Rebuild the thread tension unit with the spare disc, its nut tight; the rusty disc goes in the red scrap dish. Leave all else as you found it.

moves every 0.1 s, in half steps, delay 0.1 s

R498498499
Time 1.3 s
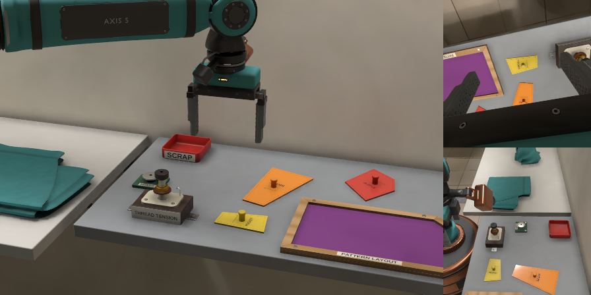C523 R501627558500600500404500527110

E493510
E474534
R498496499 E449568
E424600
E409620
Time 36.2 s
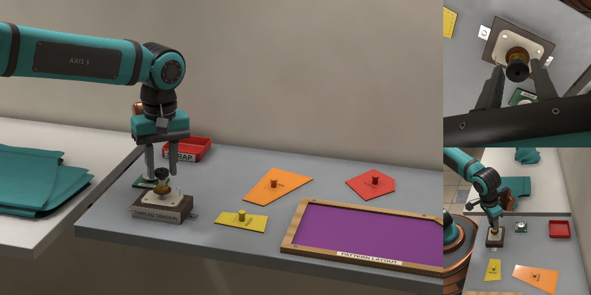C523 R468664594500600500403500474036

R498496498500622498500
R498498498500622500500
R498498498500622500500
R497498499502622499500
R497498500502622499500
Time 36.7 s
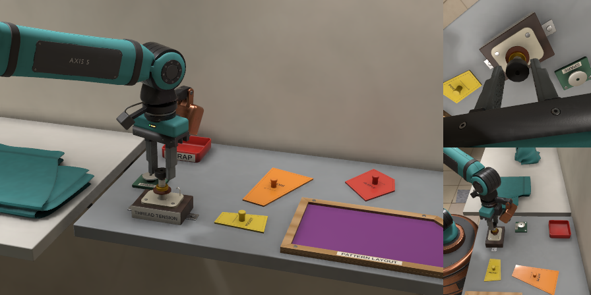C523 R468663594500600500431500572036

R499498499500624500500
R498498499500624500500
R498498499500622500500
R498496500500622500500
R498496498500622500500
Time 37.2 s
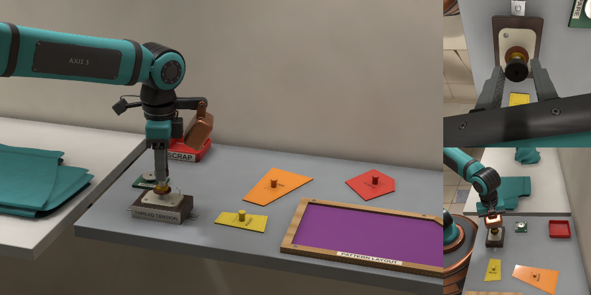C523 R468663594500600500522500598036

R500498498500624500500
R497498499500622500500
R497498500500606500500
R499498499500566500500
hold
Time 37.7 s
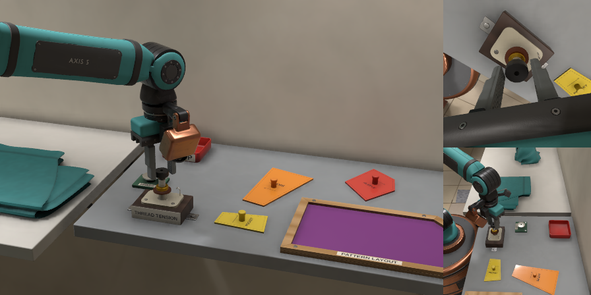C523 R468663594500600500587500550036

R498498499500506500500
R498498499500500500486
hold
hold
hold
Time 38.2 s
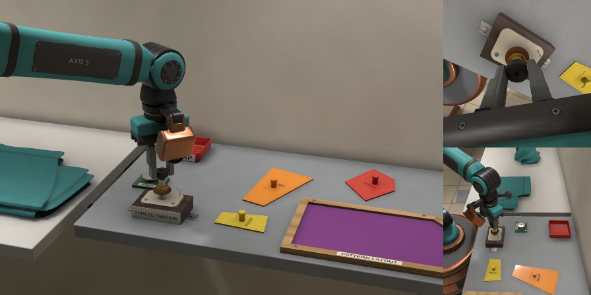C523 R468663594500600500589500545027

R498496499500482500500
R498496499501440498493
R498496499501400498504
R498496499500376500500
R499496499500370500500
R499494498500370500500
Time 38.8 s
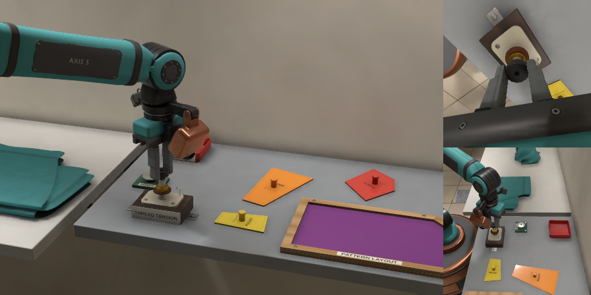C523 R468663594500600500546500589027

R499494498500370500500
R500494498500370500500
R500494500500370500500
R500494500500370498500
R500494500501370498500
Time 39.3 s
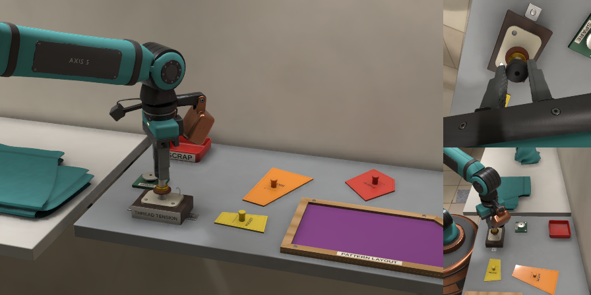C523 R468663594500600500456500590027

R500494500500370500500
R500492500500370500500
R500492500500370500500
R500492500500370500500
R500492500500370500500
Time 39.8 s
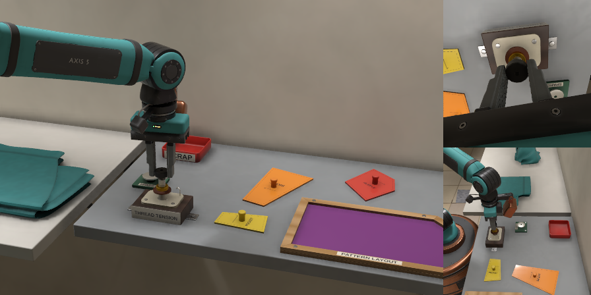C523 R468663594500600500400500508027

R500492500500370500500
R498492499500370500500
R498492499500370500500
R499490499500370500500
R499490498500388500500
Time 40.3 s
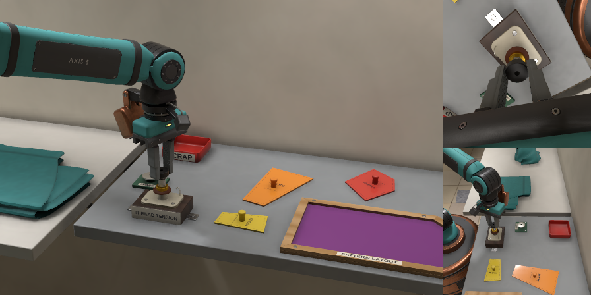C523 R468663594500600500451500413027

R499494498500430500500
hold
hold
R498498500
hold
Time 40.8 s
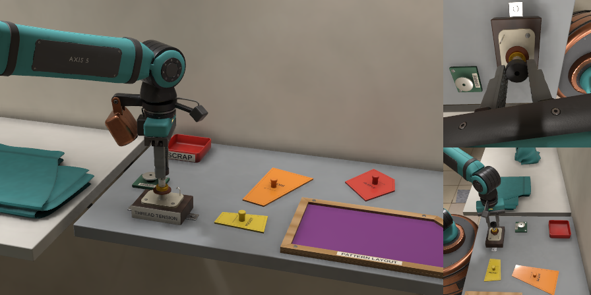C523 R468662594500600500490500400027

hold
R498486498
R498476498
R498476498
hold
hold
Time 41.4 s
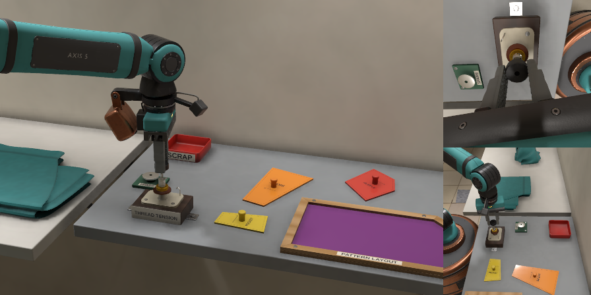C523 R468659594500600500490500400027

hold
R517498506500528500500
R536498517500560500500
R556502524500594500500
R563506529502612499500
R562512527502624499500
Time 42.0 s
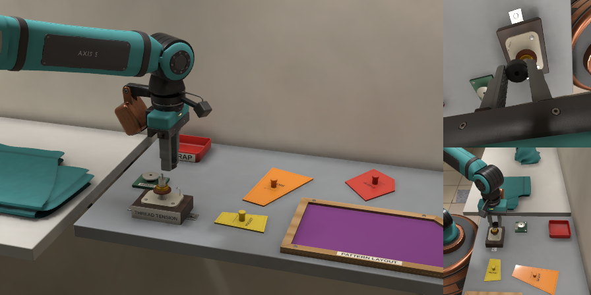C523 R474659597500600500460500409027

R557518526502630499500
R551524524501630499500
R547528522501630498500
R546534521501630498500
R544540518500630500500
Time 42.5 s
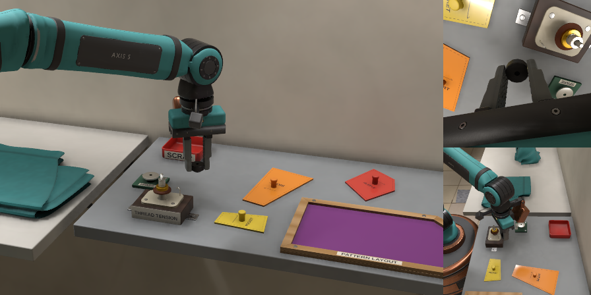C523 R488665604500600500400500497027

R541550517500620500500
R536558517500606500500
R526564511501580497500
R516564508500554497500
R506550503501528499500
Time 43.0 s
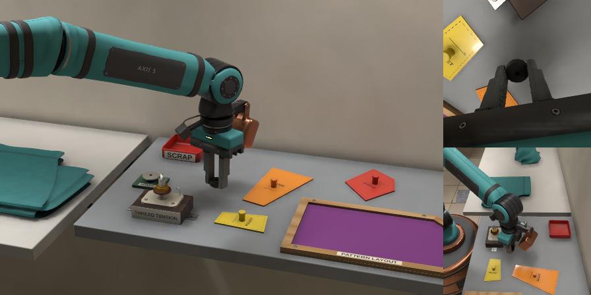C523 R497679607500600500431500572027

R501532501
R498516499500502500500
hold
hold
R498498499500500500511
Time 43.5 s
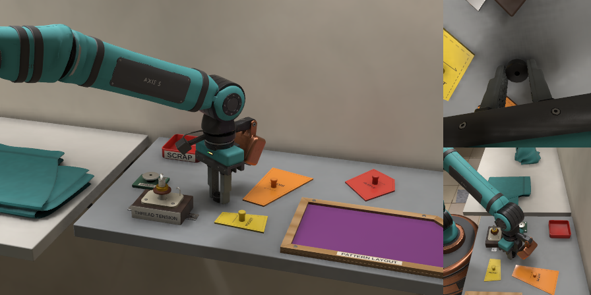C523 R498685608500600500437500577027

hold
hold
hold
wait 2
R497470500501500498500
R496440499503500497500
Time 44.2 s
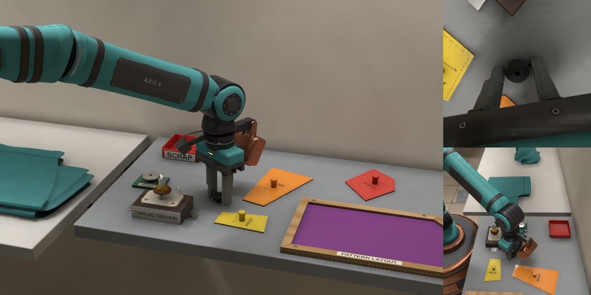C523 R498685608500600500437500578038

R491406495505500494500
R479392491508500491497
R457392480511500486500
R432408470514500483500
R409438459518500478500
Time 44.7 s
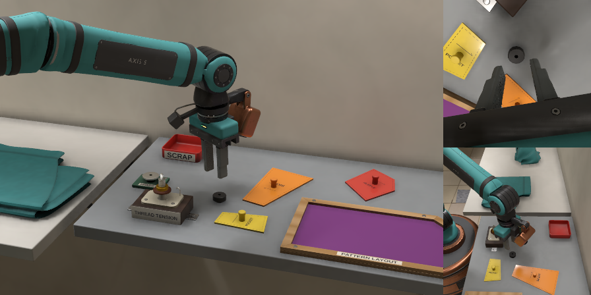C523 R493664606507600506437500578035

R399466453519500477497
R399492453518500478500
R410508458516498480500
R436528471511498486500
R460542483506500492500
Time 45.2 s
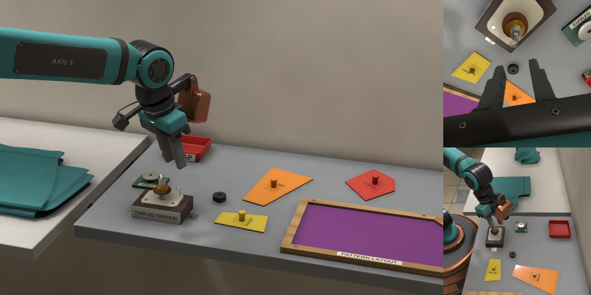C523 R472659596524595519436500577032

R485546493
R495538496
R500520497
R498506499
R498500499
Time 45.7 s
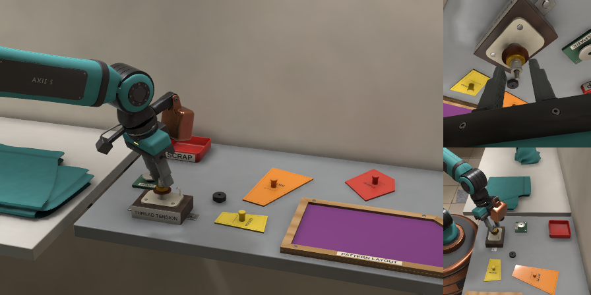C523 R469668595526594521437500577032

hold
hold
R498498499500500500477
hold
hold
hold
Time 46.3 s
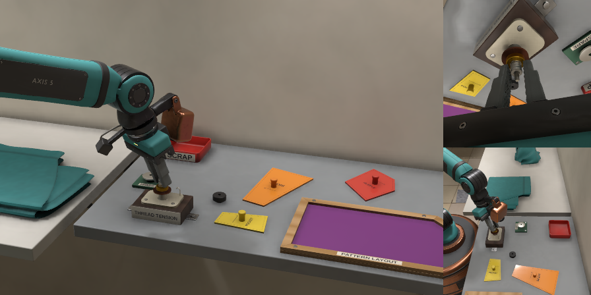C523 R469668595526594521437500577014

hold
R498498499500500500495
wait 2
R498480499
R498462499
R500450497
R498450499
R498466499
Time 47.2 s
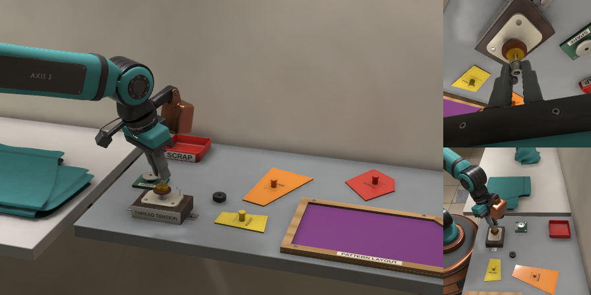C523 R469662595525594521437500577014

hold
hold
hold
R511498522
R526498547501498498500
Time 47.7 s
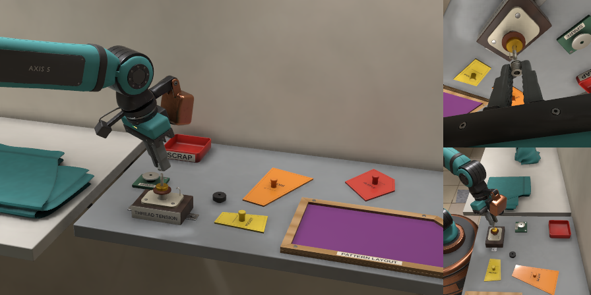C523 R469659596526594521437500577014

R542510575
R550526590500498500500
R550546593500498500500
R546562588
R536572569503498500500
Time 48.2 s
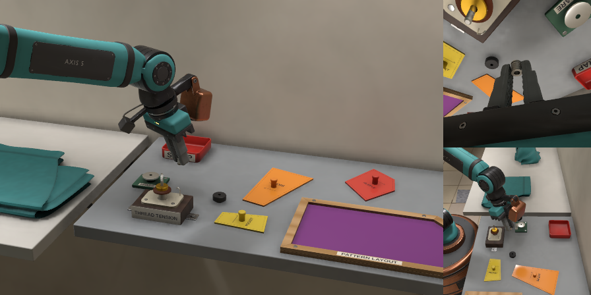C523 R479665613525595520435501576014

R525574550503498500500
R515570529
R507562516
R500546506
R499532502
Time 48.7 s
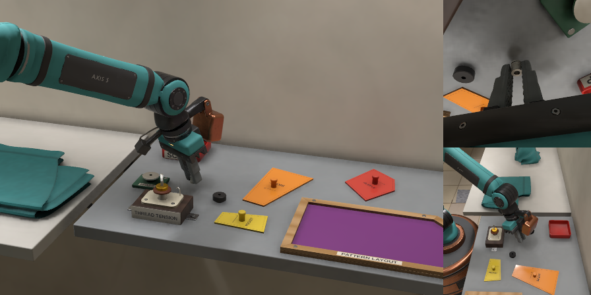C523 R484682623525594522435500576014

hold
R498502499
hold
hold
R498498499500498500511
hold
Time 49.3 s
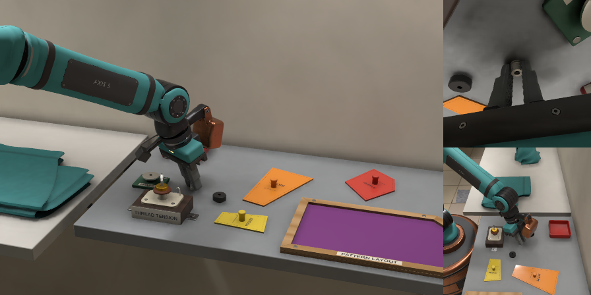C523 R484684623525594522435500576023

hold
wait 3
R498468499
R497438497500502500503
R492402488
R484390476500502500505
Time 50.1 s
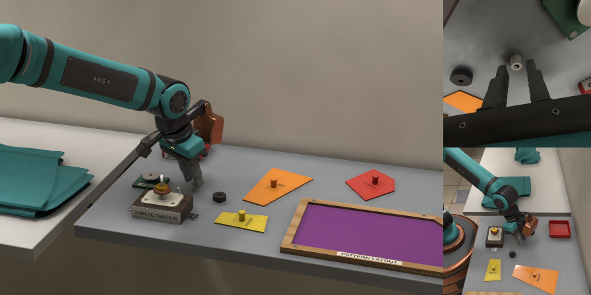C523 R484678623525594522435500576028

R472394452
R458412427500502500506
R447442405
R443472394500502500503
R446502402498502499500
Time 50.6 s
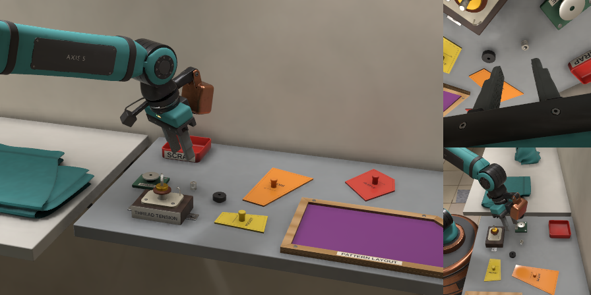C523 R477659611525594522435500576039

R456522421
R473540451
R486552476
R496552492
R498542496
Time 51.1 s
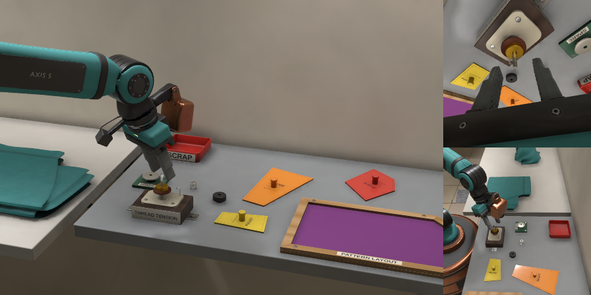C523 R469664595526594521436500577042

R500522497
hold
hold
hold
R498498499500502500477
hold
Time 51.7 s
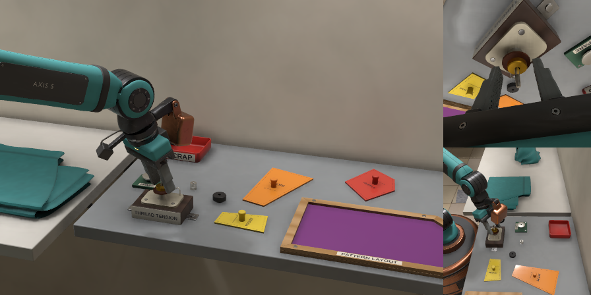C523 R469670595526594521436500577042

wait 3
R498498499500500500492
hold
hold
R498476499
R498454499
R498438499
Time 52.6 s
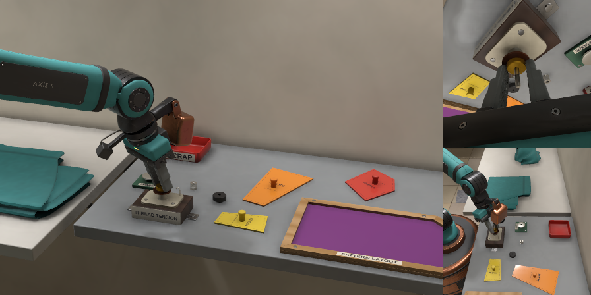C523 R469669595526594520437501577024

R497442497
R498460499
R498480499
hold
hold
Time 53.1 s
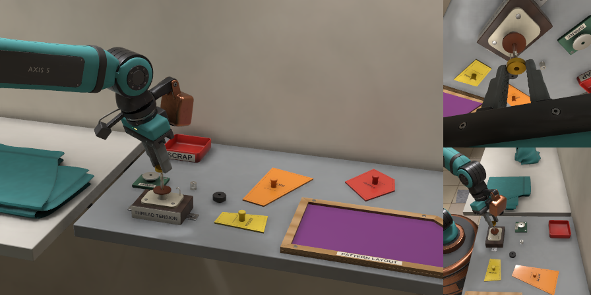C523 R469659595526594520437501577024

R519496515
R542498534
R567506557
R581514569
R587524574
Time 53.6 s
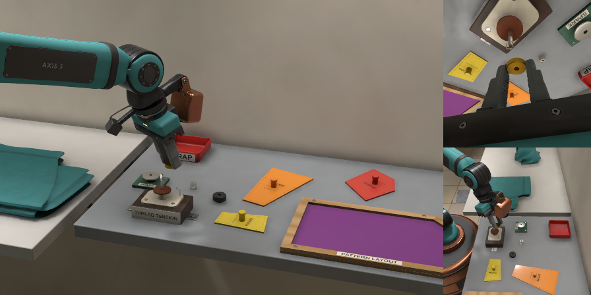C523 R475659600526594520437501578024

R587534574503498500500
R585544572
R581550569
R566558558
R548564542
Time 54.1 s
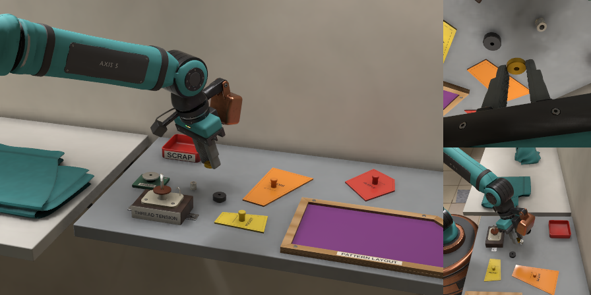C523 R495668617525594521436500577024

R528564526
R515558513
R505544504
R500528500
R498514499
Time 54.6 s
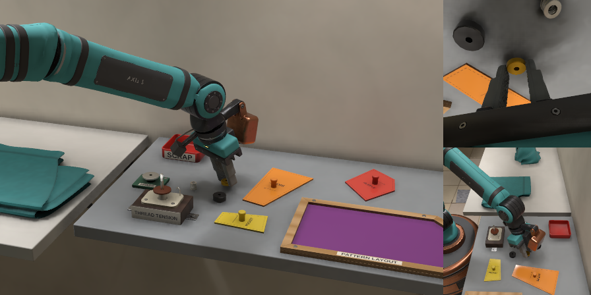C523 R503682624525594521436500577024

hold
hold
R498498499500500500511
hold
hold
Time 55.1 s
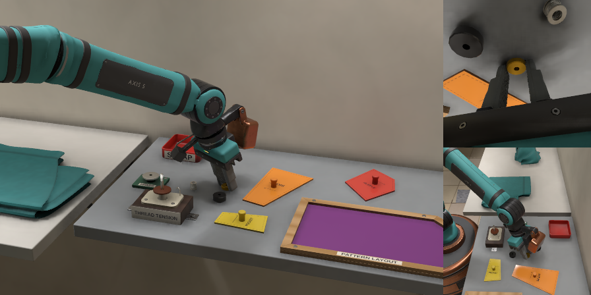C523 R503684624525594522436500577027

hold
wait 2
R497470497
R497442497500500500503
R492410494
R483396489
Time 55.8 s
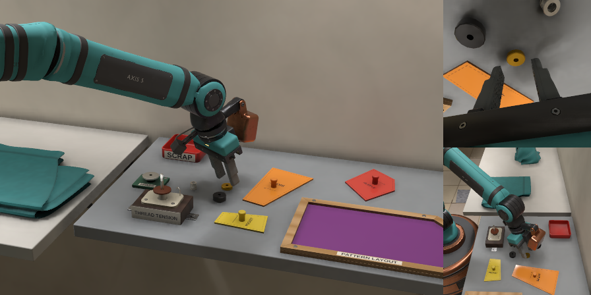C523 R502676623525594521436500577038

R466396472500500500503
R448406457498500499506
R429434438
R415460430500500500504
R408482423
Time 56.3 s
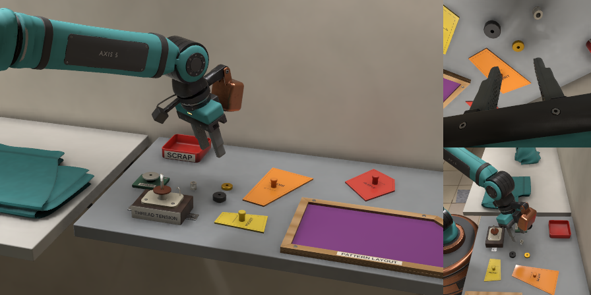C523 R492659615526594521436500577049

R405494421500500500503
R409500422
R417506428
R437522445
R458540465
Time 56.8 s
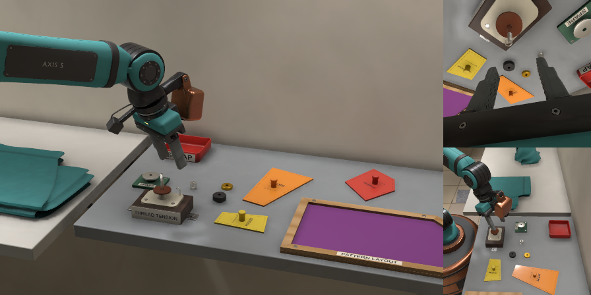C523 R472658598526594521436500577051

R480552483
R492556494
R497548497
R500536497
R500520497
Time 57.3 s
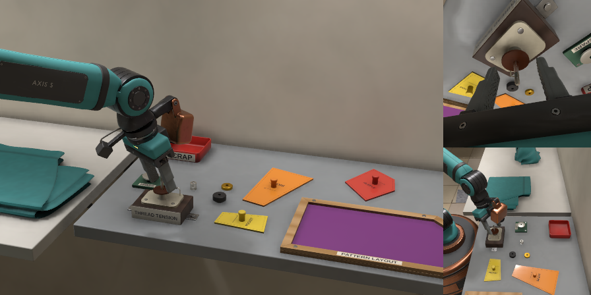C523 R469670595526594521436500577051

hold
hold
hold
R498498499500502500480
hold
hold
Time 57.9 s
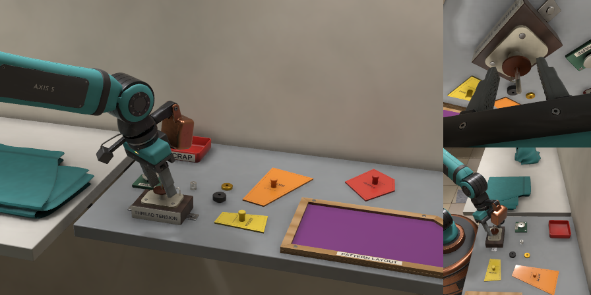C523 R469672595526594521437500577037

hold
hold
R498498499500500500493
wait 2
R498482499
R498466499
R498454499
R498450499
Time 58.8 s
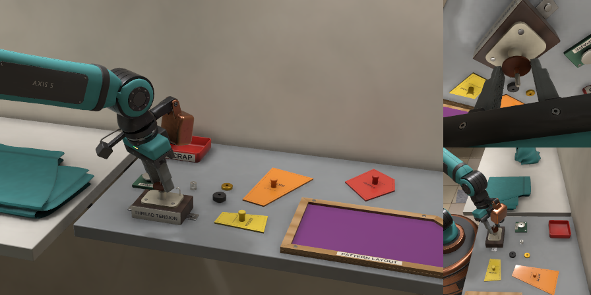C523 R469669595526594521437500578037

R498452499
R500454500
R498470499
hold
hold
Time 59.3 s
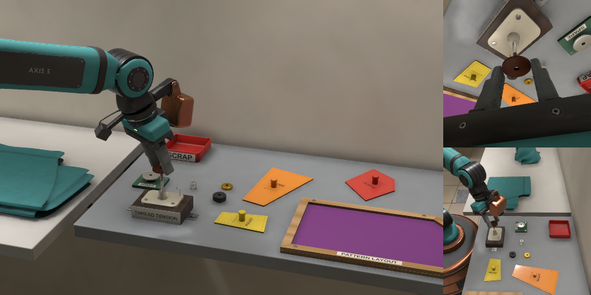C523 R469660595526594521437500578037

hold
R501496524501492498500
R503496554501486498500
R507496589501478498500
R508498614504476498500
R509498630504474498500
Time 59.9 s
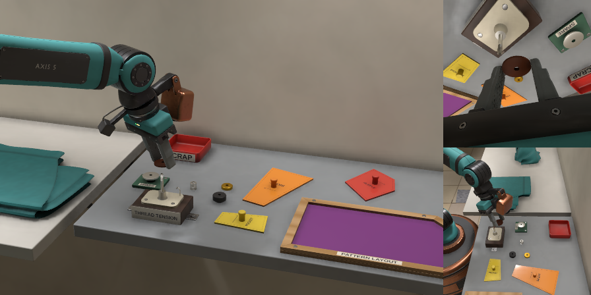C523 R470659606525594523430501571037

R509502639504476499500
R511504641503476497500
R509506643506478498500
R508504642506478498500
R508504639504478499500
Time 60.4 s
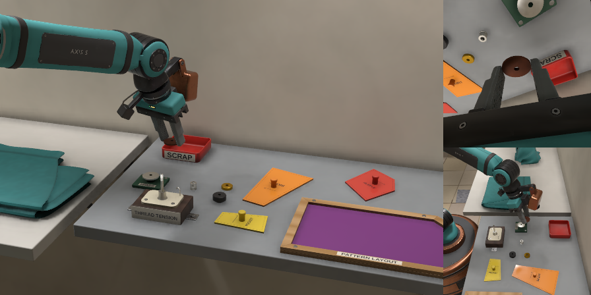C523 R472660635521593529419501558037

R508506631503478498500
R507510618503480498500
R503514588503482498500
R503518557504486500500
R502512526
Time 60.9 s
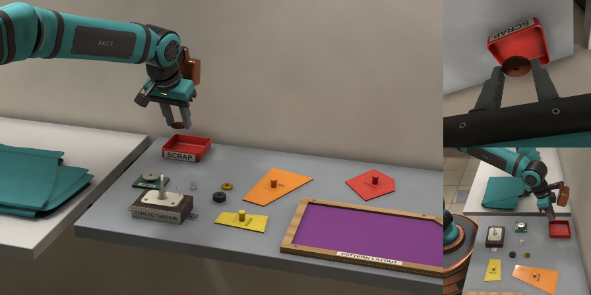C523 R474663665517592534410501543037

R500506509502496499500
R498498501
hold
hold
R504514509
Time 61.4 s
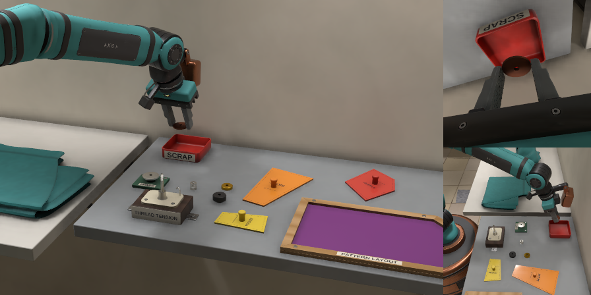C523 R474665667516592536408500540037

R510534518
R513556520
R509566516
R505562507
R501552502
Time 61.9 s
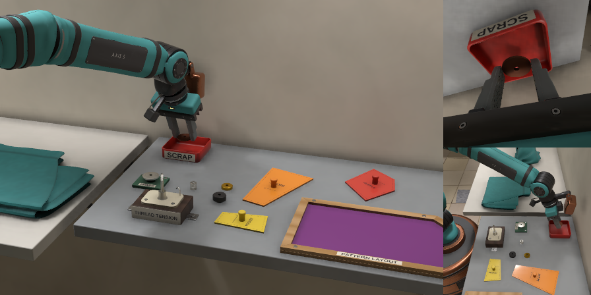C523 R477677671516592535408500540037

R499538498
R497528499
R497512499
R497502499
hold
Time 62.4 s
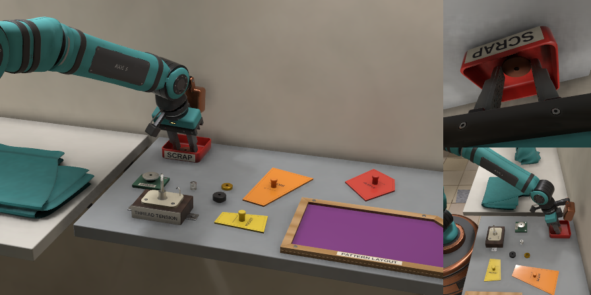C523 R477683671516592536409500540037

hold
R497496499500500500510
hold
hold
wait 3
R498472496
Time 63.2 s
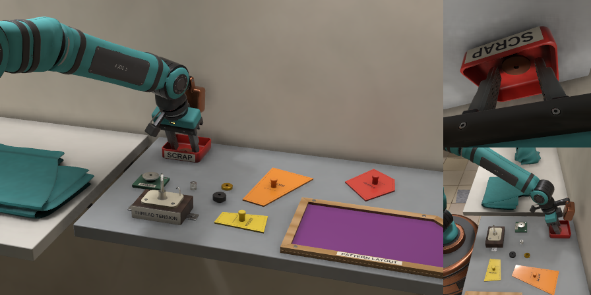C523 R477683671516592536409500540047

R496446491500502500500
R486422467500508500500
R474424441498516501503
R463446414496524502500
R456476397496530502500
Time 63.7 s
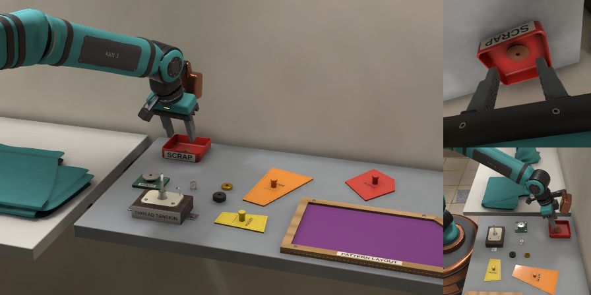C523 R473670662518592533412500548050

R452496387496534502500
R452502384495534503503
R453504387495534503500
R456508395495532504500
R465516417497526503500
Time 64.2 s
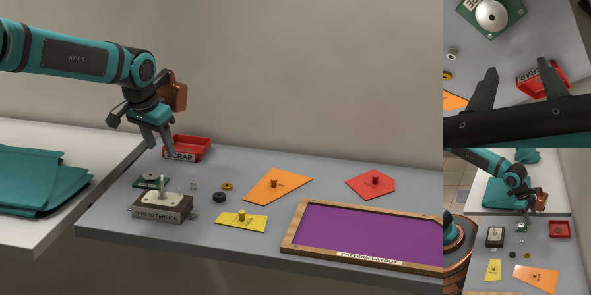C523 R463670636524594525428500570053

R477522444497520503500
R488518472
hold
hold
hold
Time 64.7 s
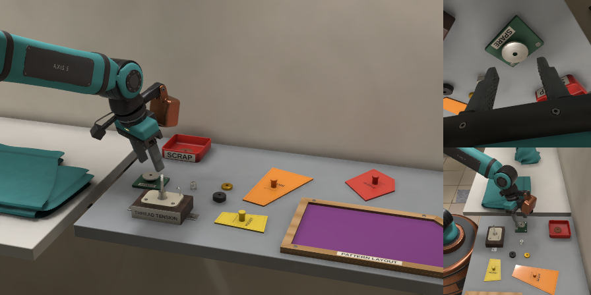C523 R460674629525594522435500576053

R498516499
R497532497
R497538497
R498528499
R498516499
hold
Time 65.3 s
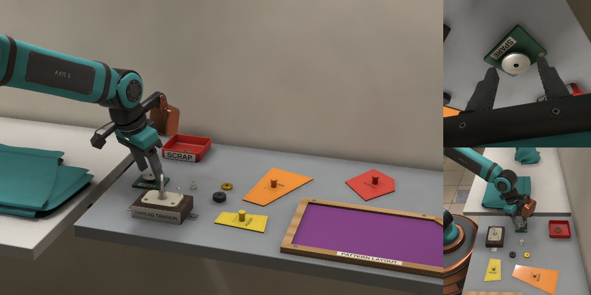C523 R459680629525594522434500576053

hold
R498498499500502500478
hold
hold
hold
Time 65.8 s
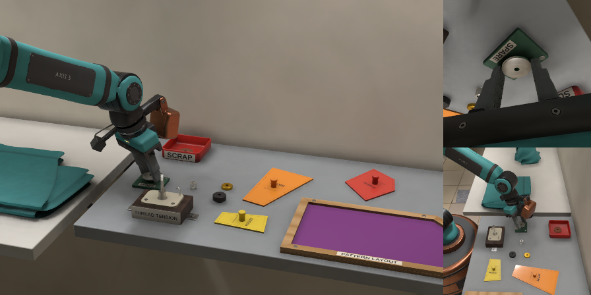C523 R459681629525594521435500576037

hold
R498496499500500500493
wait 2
R500474497
R501450496
R502420486
R504408474
R510408451
